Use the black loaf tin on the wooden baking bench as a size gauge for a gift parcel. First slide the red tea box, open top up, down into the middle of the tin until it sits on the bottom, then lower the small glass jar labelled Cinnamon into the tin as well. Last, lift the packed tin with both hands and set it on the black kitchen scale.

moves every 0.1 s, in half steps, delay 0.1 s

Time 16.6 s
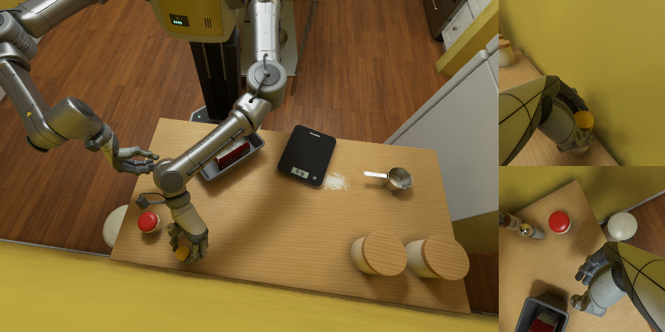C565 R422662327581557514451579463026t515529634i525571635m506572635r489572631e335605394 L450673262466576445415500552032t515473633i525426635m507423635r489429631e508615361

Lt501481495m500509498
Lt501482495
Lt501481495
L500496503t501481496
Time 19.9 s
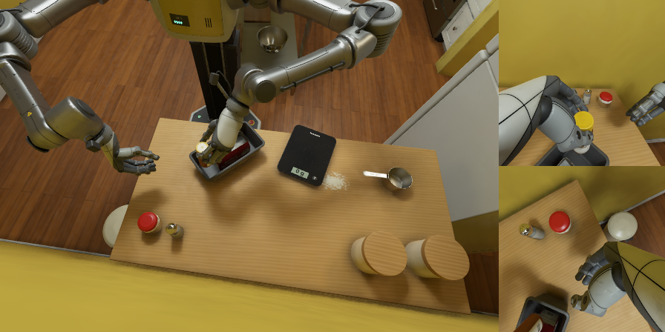C565 R422662327581557514451579463026t515529634i525571635m506572635r489572631e335605394 L463650333435576499498500600032t515474634i524426635m506424635r489431631e575597390

Lt500483496
Lt500484496
L498508503500500497500t499484496i500509498
L496524502500500490500t499484496
L495540504500500490500t499483496
L498550503500500493500t499484496
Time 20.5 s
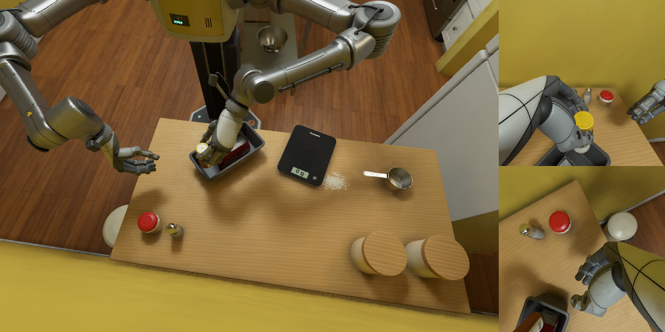C565 R423662327581557514451579463026t515529634i525571635m506572635r489572631e335605394 L463652333437578499498500600032t515474634i525427635m506424635r489431631e574597389

L502556504t499484496
L504556505t499484496
L504550508t499484496i499508498
L503542507t499484496
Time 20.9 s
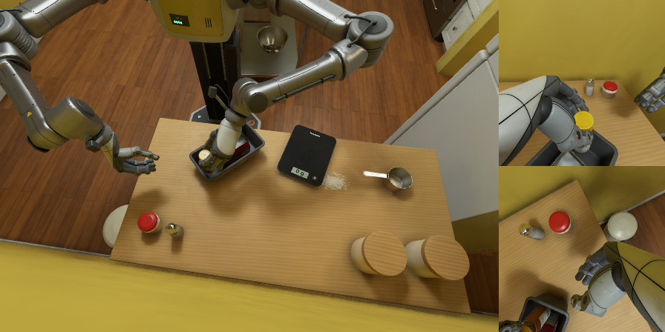C565 R422662327581557514451579463026t515529634i525571635m506572635r489572631e335605394 L463663333440580499498499600032t515474634i525427635m506424635r489431631e573603388

L501534506t499484496
L500526503t499484496e496514495
L499516502t499484496e495506494
Lt499484496
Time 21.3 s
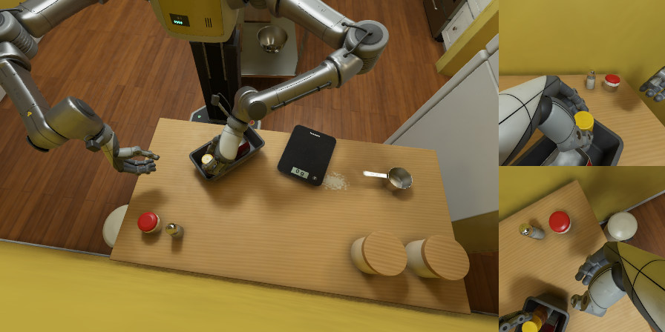C565 R423662327581557514451579463026t515529634i525571635m506572635r489572631e335605394 L463671334440580499498500600032t515474634i525427635m506424635r489431631e573608387

Lt499484496
Lt499484496
Lt499484496
Lt499492498i499504499m500504499
Lt500499500i500500501m500501500
R508502506i500501500m500501500r500501500 L499498504t500501500i500499500m500499500r500499500
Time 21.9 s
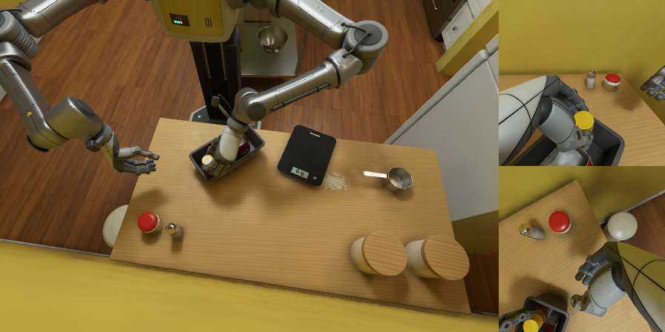C565 R422662327581557514451579463026t515529634i525571635m506572635r489572631e335605394 L463672334440580499498500600033t514475634i525426635m506424635r489431631e572608387

R521508512 Lm500499500
R531512515 Lt500501500i500499499m500499500r500498500
R534514517500502500500 Li500499500m500499500r500498500
R534514517 L506488502t499505500i500495500m500495500r500494500
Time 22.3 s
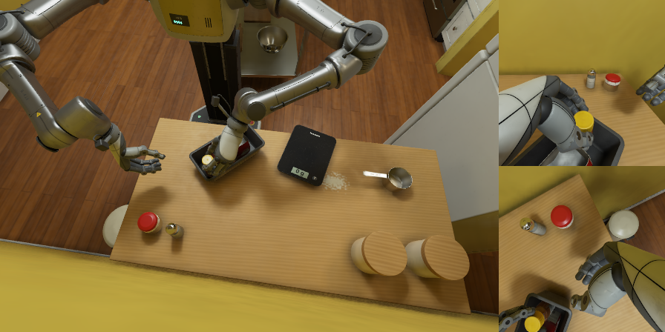C565 R427664329581557514451579463027t515529634i525572635m506573635r489573631e337605393 L463672334440580499498500600036t514476634i525425635m506422636r489429631e572608387

R534516517 L515466503t499506500i500492500m500494500r500490500
R534516517 L527454510502490501500t501496500i499503500m500505500r500498500
R533518516 L535458520509476501500t501489499i499507499m500505499
R530518514498502499500 L538470529516460502500t500497500i499501500m500501500r500502500
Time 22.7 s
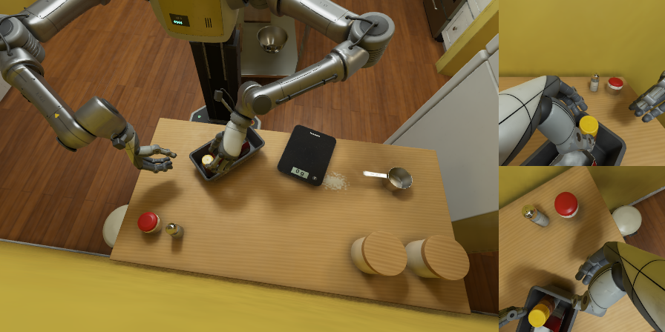C565 R435668332581557514450579464027t515529634i525572635m506573635r489573631e341607391 L468665335439579496490497599035t514475634i525424635m506423636r489424631e576603391

R526520511 L536484535520448502500t500499500i500500499m501500500r500502500
R521520508 L534494539523442502500t500500501i500501500m500503500
R518522506 L533498540524440500500t500492498i500505499m500503499e483494483
R514518505 L533498540524438500500t500499500i500499501m500501500
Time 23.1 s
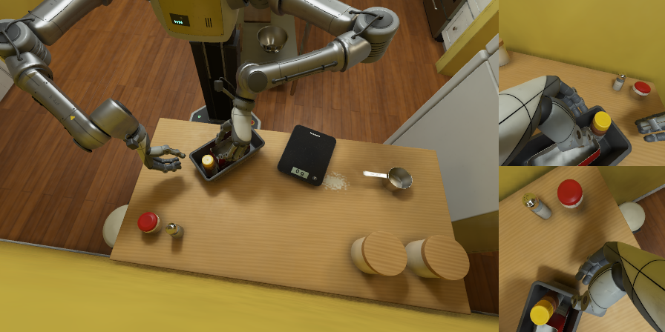C565 R440672334581557513450579464027t515529634i525572635m506573635r489573631e343609389 L475663341441579486458484589033t515473634i525425635m507424635r489426631e577603392

L533496540524438500500i500501500m500502500
L531496542525440503500t500496499i500502500
L531498542525440503500t500501500i500501500m500501500
L533502543524438505500t500497500i500501500m500501500
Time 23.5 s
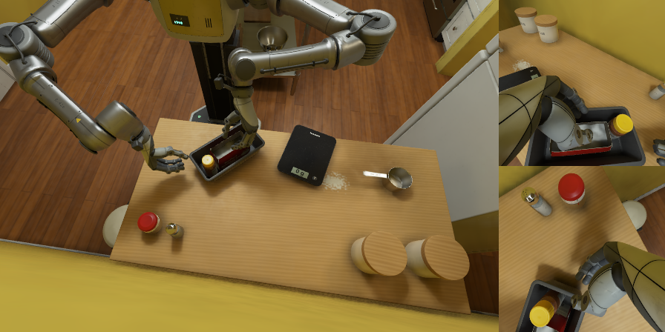C565 R441674334581557513451579464027t515529634i525572635m506573635r489573631e345611389 L483663349447581476426469560027t515470633i525427635m506426635r489426631e574602389

L536508543520438509500t499503501i500499500
L539514545517438514500
L541520549514438518500
L543522550512440518500m500499500
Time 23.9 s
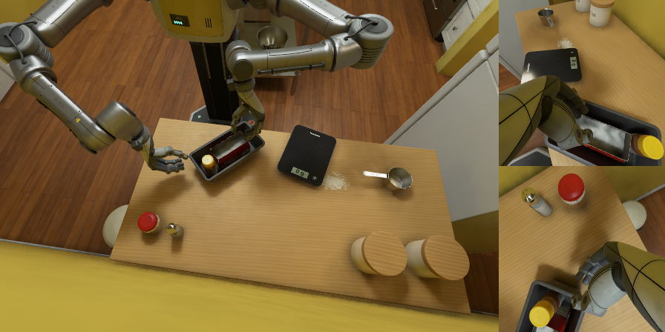C565 R441674334581557513450579464027t515529634i525572635m506573635r489573631e344610389 L491665357453581465412457518028t515471634i525426635m506427635r489426631e573604388

L543526550511440520500
L541526549511440520500
L540526548509440521500e533508536
L538522544511444520500
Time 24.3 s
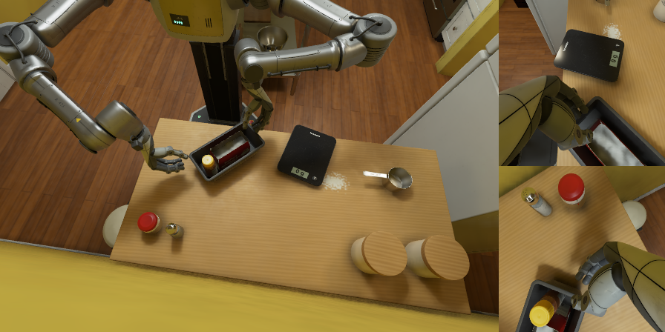C565 R441674334581557513450579464027t515529634i525572635m506573635r489573631e344610389 L500670366460577451420444478029t515472634i525426635m506426635r489426631e579608394

L531518536508454516500
L520512527505470511500
L508504513502486504500
L499498504502496501500
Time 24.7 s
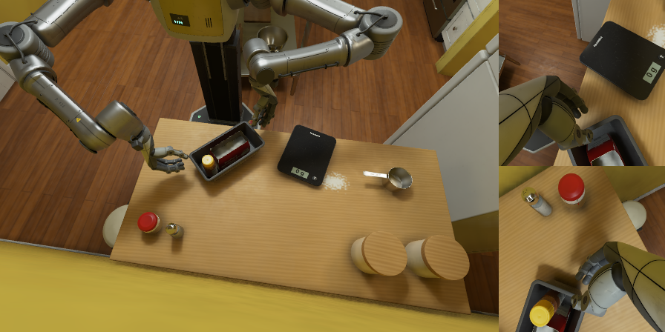C565 R441674334581557513450579464027t515529634i525572635m506573635r489573631e344610389 L506674372467576444436438454029t515472634i525426635m506426635r489426631e584608401

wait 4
R498498503
hold
hold
R513508506t500502500i500498500m500497500r500498500 L491512491t500497500i500502500m500503500r500503500
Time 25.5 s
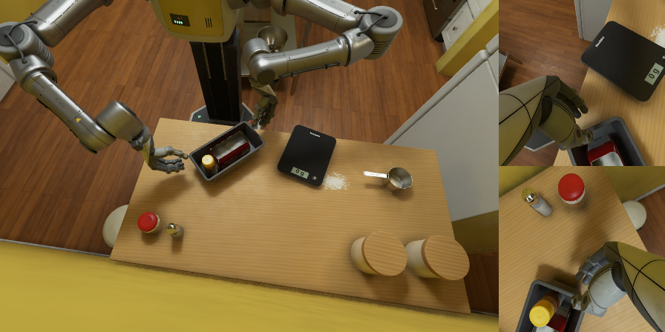C565 R441674334581557513450579464027t515529634i525572635m506573635r489573631e344610389 L506673372467576444436438454029t515472634i525426635m506426635r489426631e585608401

R529518508t500505500m500499500r500496500 L487526481t501496500i500503500m500505500r500505500
R536526508t500500501i500499500r500499500 L485534477i500503500
R533524506t500502500i500497500m500497500r500497500 L486532478t501496500i500503500m500505500r499504500
R527522507t500503500i500496500m500495500r500495500 L487528484t501496500i500503500m500505500r499505500
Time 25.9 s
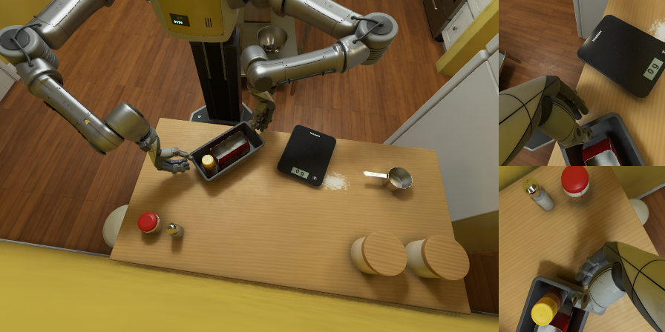C565 R446678335581557513450579464023t516532634i525571635m506571635r489570631e348612387 L504678369467576444436438454023t515468634i525429635m506430635r489430631e583612399

R520518507t501504500i500496500 L491522489i500503500m500505500r500505500
R511510505t501504500i500495500m500495500r500495500 L493512495t501496500i500504500m500505500r500505500
Rt501503500i500495500m500495500r500495500 Lt501496500m500505500r500505500
Rt500501500i500495500m500495500r500499500 Li500504500m500505500r500505500
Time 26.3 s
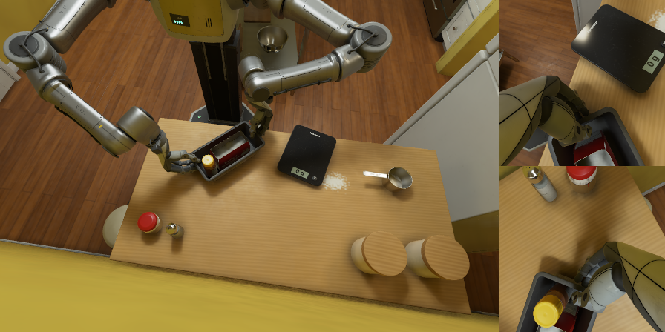C565 R450682335581557513450579464015t516535634i525566635m506566635r489566632e351615386 L503683365467576444436438454014t516464634i525432635m506436635r489436631e581616397

Rt500499500i500495500m500501500r500500499 Lt501496500i500504500m500500499r500500499
Ri500495500 Lt501496500i500504500m500499499r500499499
Ri500495500m500501499 Lt500501500i500504500
Ri500495500 Li500504500
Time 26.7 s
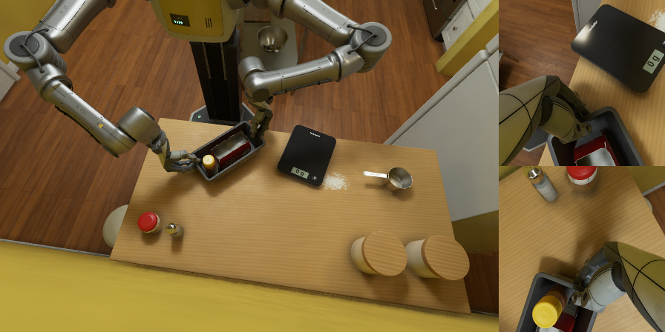C565 R451682335581557513450579463013t516534634i525560636m507566636r489565631e352615386 L503683365467576444436438454007t517460634i525437635m507437635r488437631e581616397

Rt501509498i499497498m500497499 Li500504500
Rt501509498 Lt500495499i500502499m500501500
Rt501508498i499498498m500497499 Lt501492498i499502499
Rt500508498m500496499 Lt501492498m500502499
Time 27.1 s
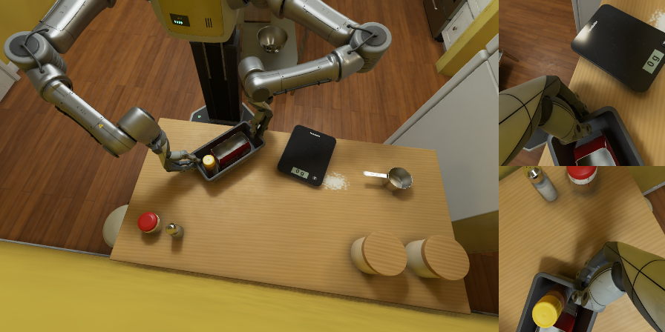C565 R451682335581557513450579464009t516536634i524556634m507565635r489566631e352615386 L503683365467576444436438454007t517461634i525440636m507436635r488436631e581616397

Rt500509498i500498500m500495499 Lt500493498i499504499
Rt500510497 Lt500493498i500505498m500503499r500501500
Rt501511497i500497499m499494498r500499500 Lt500492497
Rt501513496i500496499 Lt500490497i499506498
R499500502t501514495m499493497 Lt500489497m500503499r500502499
Rt501516495i499496499r500499500 L498498503t500488496i499506498m499504498
Rt501517494i499496498m500493497 Lt501487495i499507497m499505498
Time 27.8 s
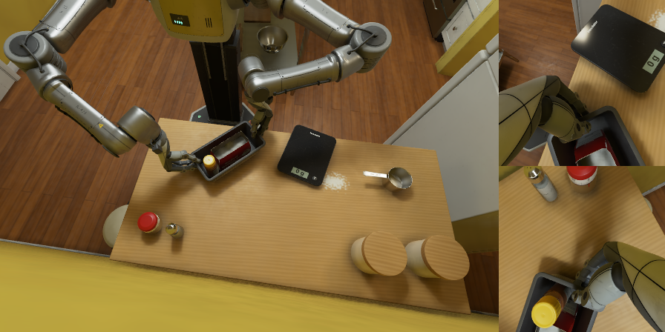C565 R451682335581557513450579463007t516536634i525554634m506565635r489565631e352614386 L503683365467576444436439453003t517458634i525440635m507437635r488437631e580616397

R496500502t501518494r500498500 Lt501486495i499508497
Rt501519494i499496498m500493498 Lt501485495i498508497m500506498
R500488503t501521493i499495498r500498499 L502486501t501484494i498509497
R505468506500502500500t501522492r500497499 L510466500499502502500t501483493i498509496
R519450511501506498500t501522492i499494498m499492497 L526450499499506502500t501482493i499510496m500507497
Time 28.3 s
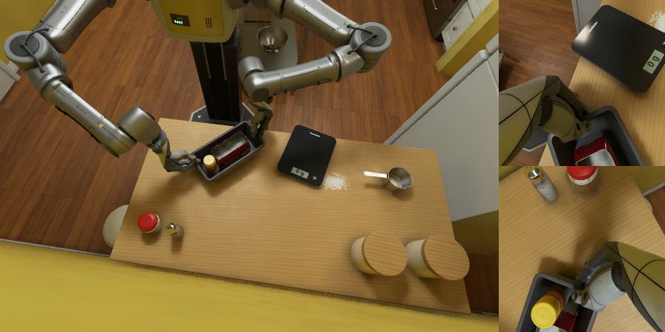C565 R451681335581557513450578463006t516537634i524554634m507564635r489564631e352614386 L503682365467576444436439453003t517458634i524441635m507437635r488437631e581616397

R534444517501510498500t501522491i498492496m499491496 L544444500499510502500t501481493
R551452524501516498500t501523491 L566454498497514500500t501480492i498510496m499508497r500502499
R567464530498520499500t501524490i498491496m499490496 L586468493497518500500t501478491
R579478534500522497500t502526489 L600480487499522502500t501477490i498511495m499508496
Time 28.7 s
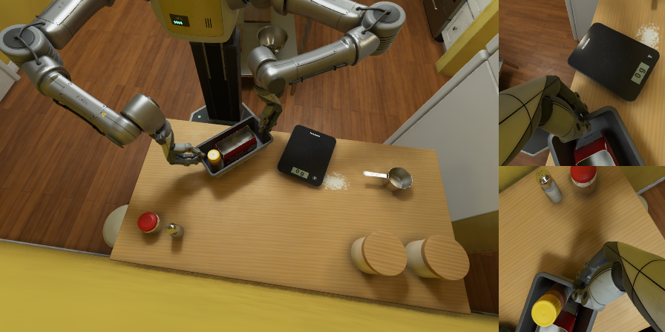C565 R457672338581558507447578467006t516537634i524555634m507564635r489564631e355607384 L511673364464577447433439458002t517458634i525441635m507437635r488437631e588605406

R585488536501524498500t502527489i499491496 L605486487499524502500t501477490i498512495
R587492537502526497500t502528488i499490495m500489495 L606490485499524502500t501476490i498513495m500509496
R588490538501526496500t502528488r500496499 L604492485496524502500t501475489
R590490539500526497500t502530487i498489495 L604492485496524502500t502474488i498514494m500510496
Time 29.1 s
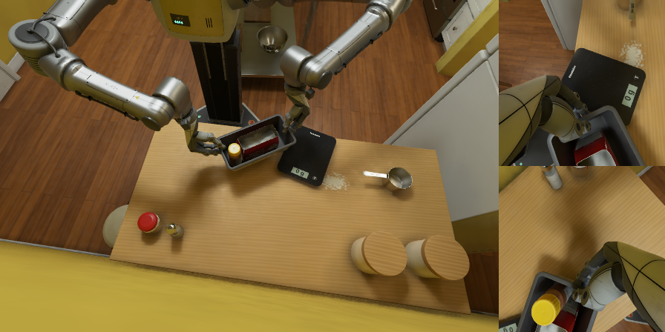C565 R475670344581558494443578476006t516538634i524555634m506564635r489564631e369602379 L532671361456577454427439469002t517457634i524441635m506437635r488437630e596590428

R593492539501526498500t502530487i498490496 L604490485499524502500t502473487
R593492539501526498500t502530487e609484494 L602490484499524502500t501473487
R594492537501526496500t502530487 L602492484499524502500t501473487
R594492537501526496500t502530487r500495498 L599492485498524503500t501473488m499511495
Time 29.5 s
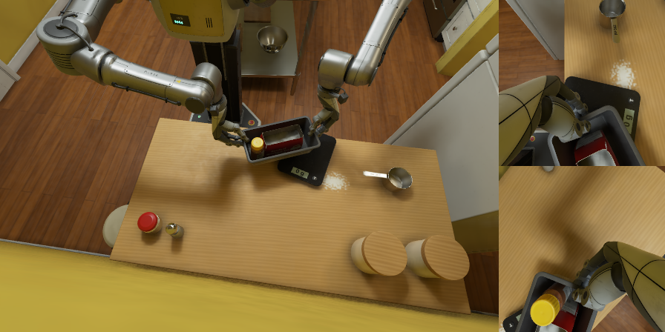C565 R494669351579558480439578486005t516538634i525554634m507564635r489564631e390598377 L554670358448577462423439482002t517457633i525441635m507437635r488437630e597579441

R594490537500526497500t502530487 L598492484496524502500t501473488
R587496537500522497500t502530487i497491496 L586496485497522500500t501473488
R576502532500520497500t502530487 L574502489499518502500t501473488
R557510523500516497500t502530487 L556510493499512502500t501473488
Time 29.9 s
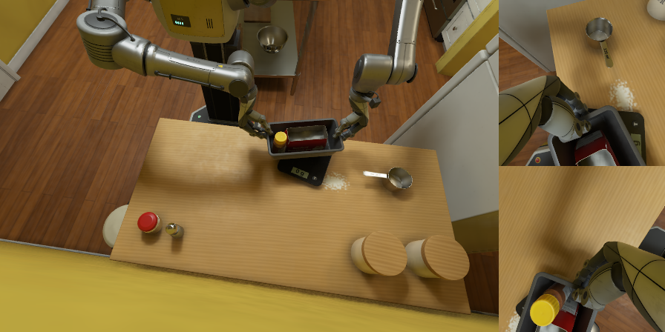C565 R514668358575558467438578496005t516538634i525554634m507564635r488564631e412596380 L574669355443577471421439496002t517457634i525442635m507437635r488437630e596576445

R536516515500510497500t501530487 L536518494498508503500t501473488
R516516509t501530487 L518518498t501473488
R502508504t501530487 L506508502499502502500t501473487
R496500502500502497500t501530487 L498496503t501473488
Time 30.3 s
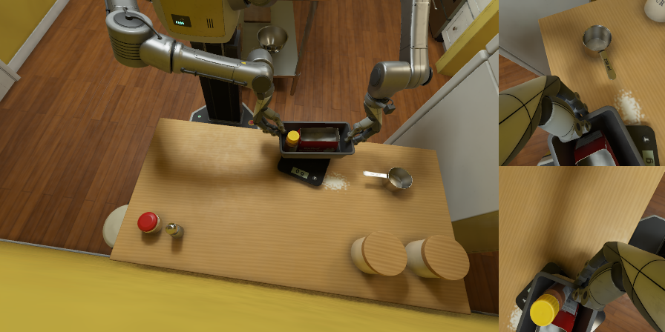C565 R524672361572558461438578501005t516538634i523555634m507564635r488564631e424599383 L583673353441577475421439501002t517457634i525442635m507437635r488437630e597578444

Rt501530487 Lt501473488
Rt501530487 Lt501473488
Rt501530487i499491496 Lt501473488
Rt501530487 L498498503t501473488
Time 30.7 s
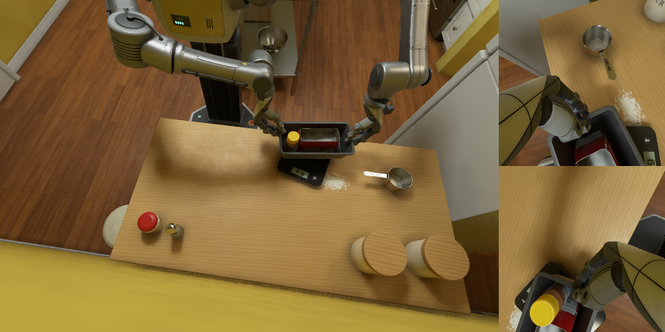C565 R524672361572558461438578501005t516538634i523555634m507564635r488564631e424599383 L583673353441577475420440502002t517457634i525442635m507437635r488437630e597578444

R496504502t501530486 L498504503t501473488
R496512502t501530486 L498510503t501473488
R496516502t501530486 L498514503t501473488
R496516502t500530486m499489495 L498516503t501473488
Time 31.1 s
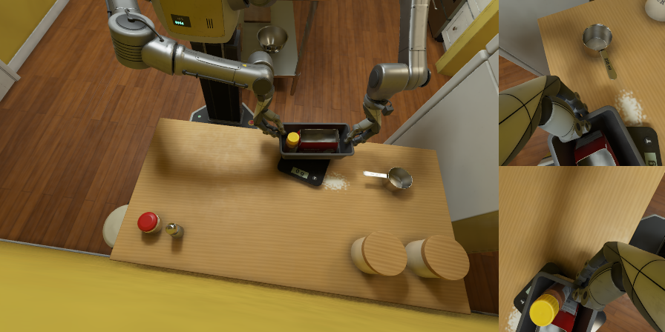C565 R523674361572558461438578501005t516538634i524555634m507564635r488564631e424600383 L583675353441577475420440502002t517457634i525442635m507437635r488437630e597579444

R497514505t500530486i499492496 L499514504t501473488
R497510505t500530486 L499512504t501473488
R498504503t500530487 Lt501473487
Rt500530487i499494498r500496499 Lt501472487
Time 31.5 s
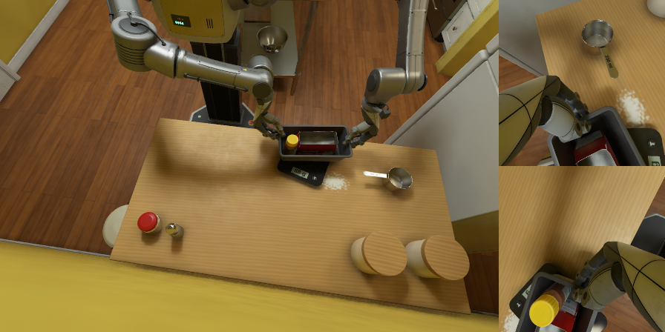C565 R523677361572558461438578501005t516537634i524554634m507563634r488564631e425602383 L583678353441577475420440502002t517458634i525442634m507437635r488438630e597580443

Rt500531487m499490496 L499502502t501472487i497513494
Rt500531486 Lt501473487
R496502502t500531486 Lt501473487
Rt500521492i499496498m499493497r500498499 L496500502t500482493i498508497m499507497r500501500
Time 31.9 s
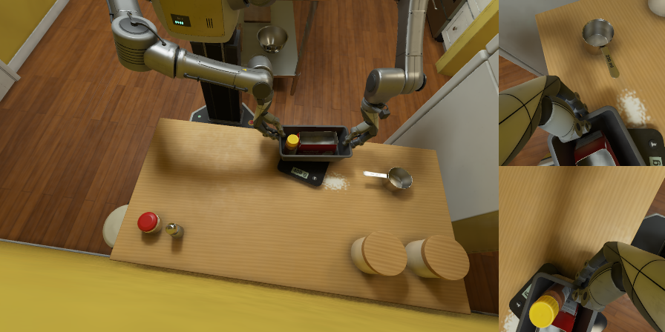C565 R523677361572557461438578501005t516537634i525554634m507563634r488563631e425602383 L583679353441577475420440502001t517457634i525442634m507437635r488438630e597581442

Rt500505499i500499500m500499500r500499500 Lt500496499i500502500m500502500r500501500
R498500503t500499500i500501500m500501500r500501500 L499498502t500501500i500499500m500499500r500499500
hold
R499500502500500500500i500501499m500502500r500502500 L498498503500500503500i500499500m500498500r500498500
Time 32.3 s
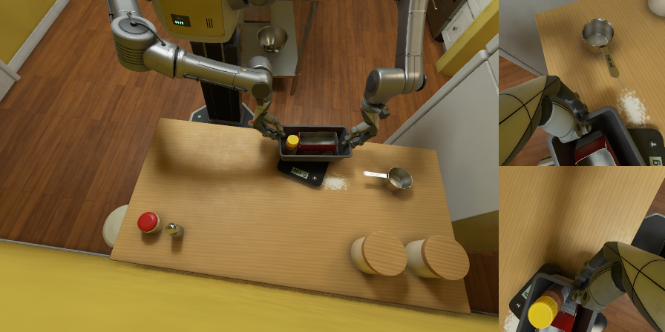C565 R523677361572557461438579501007t516535635i525554634m507563634r488563630e424602383 L583679353441577475421439502004t517460634i525441635m507438635r488438630e597581442

Rt500500499i500502500m500502500r500502500 Lt500499499i500499500m500498500r500498500
Rt500498499i500505500m500504500r500504500 Lt500502500i500496500m500496500r500496500
Rt499495500i500511501m500507501r500507500 Lt499508500i500490500m500493500r500493501
R494494505t500498500i500509501m500504501r500504501 L500492503t499504500i500494500m500498500r500497501
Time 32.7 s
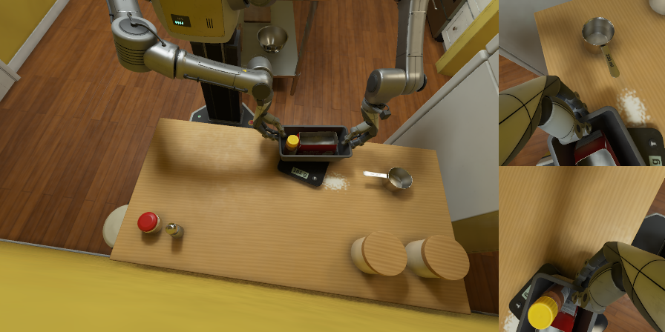C565 R523678361572557461438579501012t516533634i525556634m507565634r488566630e424602383 L583679353440576475421438502007t517461634i525439635m507435635r488435630e597581443

R481482513t499497500i500510501m500505501r500505501 L510478507t499505500i500494500m500497500r500496501
R469470520t500499500i500507501 L521462512498500499500t500503500m500498500r500497500
R462462522t499496500i500509500m499506500r500506500 L527452514500500497500t499506501i500494501m500494501r500493500
R463456521t499493500i500509500m499508500r500508500 L528448512500500497500t499508501i500492501m500491501r500491500
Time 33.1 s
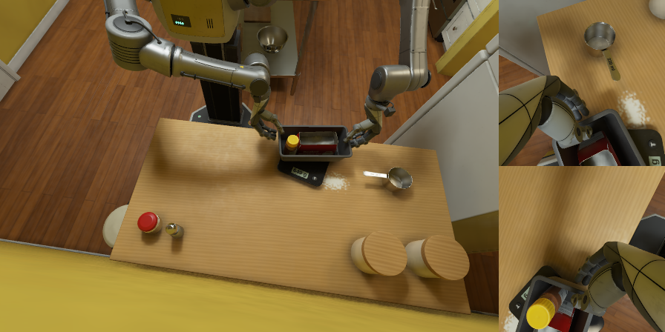C565 R520675362572557461438579501024t515530634i525568635m507572635r488572631e421599382 L586675354440576475421438502020t516467634i525431635m507430635r488429631e597578445

R461448517i500508500 L531442508t499509500i500491500m500491500r500491500
R459440513r500503500 L535436503i500494500m500495500r500495500
R459434510m501500500 L537432499r500499500
R463436508m500499500 L534434497r500501500
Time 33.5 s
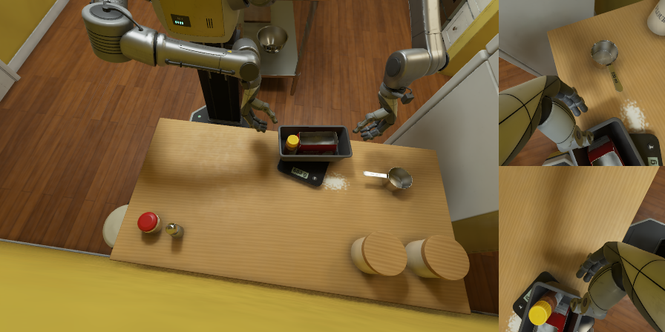C565 R512665366572557461438579501039t514523634i525578635m506580635r488580631e413592381 L592664356441577475420439502038t514476634i525422635m507421635r488420631e595572449

R469446505m500499500 L528446498
R479462505 L518462498
R489480505 L509480501
R496494502
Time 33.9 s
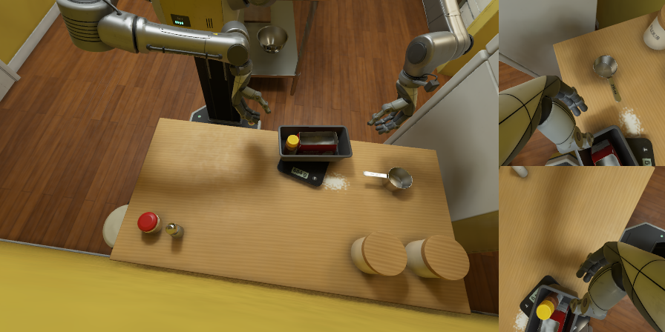C565 R506654366572557461438579501040t514523634i525578635m506579635r488580631e406585380 L599653355441577475420439502040t514477634i525421635m507421635r488420631e594570451

R499498502
hold
hold
hold
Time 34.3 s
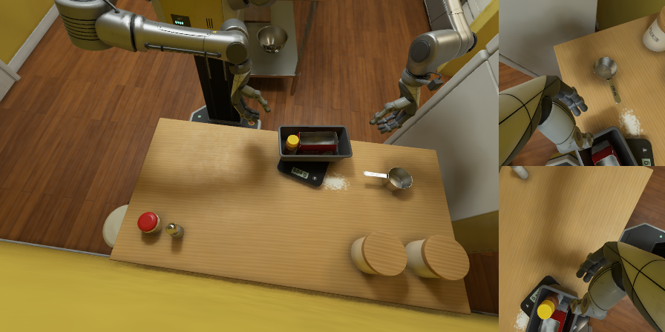C565 R506653366572557461438579501040t514523634i525578635m506579635r488580631e406584380 L599652355441577475420439502040t514477634i525421635m507421635r488420631e594570451

hold
hold
hold
hold
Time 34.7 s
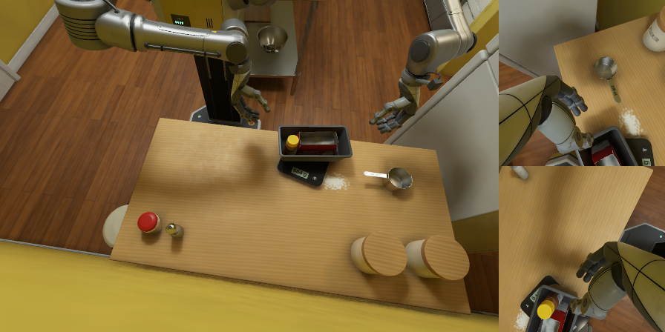C565 R506653366572557461438579501040t514523634i525578635m506579635r488580631e406584380 L599652355441577475420439502040t514477634i525421635m507421635r488420631e594569451

hold
hold
hold
hold
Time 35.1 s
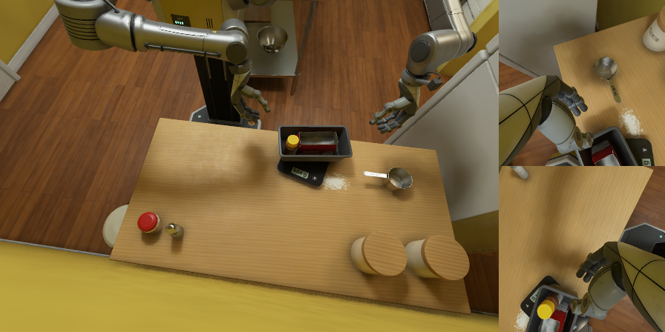C565 R506653366572557461438579501040t514523634i525578635m506579635r488580631e406584380 L599652355441577475420439502040t514477634i525421635m507421635r488420631e594570451

done
